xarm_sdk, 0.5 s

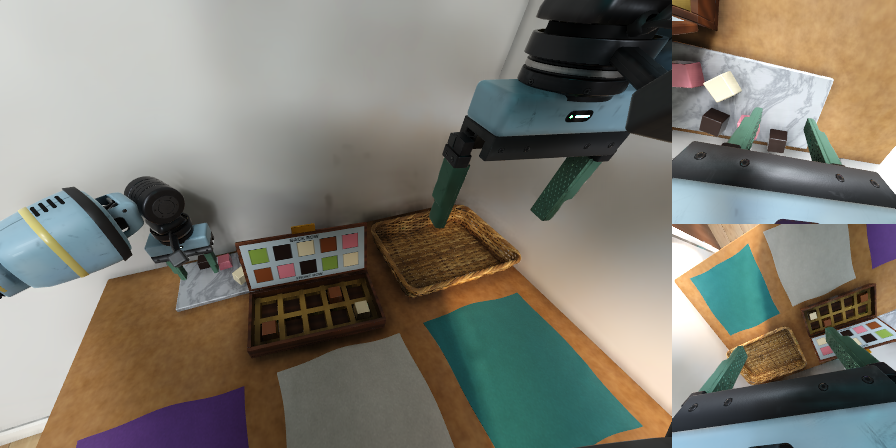R 384 -198 358, 0 0 -100, 0 100 0, 110. L 579 278 53, 0 1 -100, -20 98 1, 59. Base. Head -6 43. Camera 200 -9 527, 73 -7 -68, -10 -99 0
right.set_servo_cartesian([384.2, -197.5, 358.4, 180.0, 0.0, 180.0])
right.set_gripper_position(850)
left.set_servo_cartesian([578.6, 278.3, 53.5, 179.7, 0.0, -168.4])
left.set_gripper_position(458)
base.move(0.0, 0.0, 0.0)
head.move(-5.8, 42.9)

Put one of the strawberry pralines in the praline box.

right.set_servo_cartesian([384.4, -197.3, 357.8, 180.0, 0.0, 180.0])
left.set_servo_cartesian([578.2, 277.4, 54.3, 179.7, 0.1, -168.4])
left.set_gripper_position(435)
base.move(-0.1, -0.1, 0.0)
head.move(-5.9, 42.9)
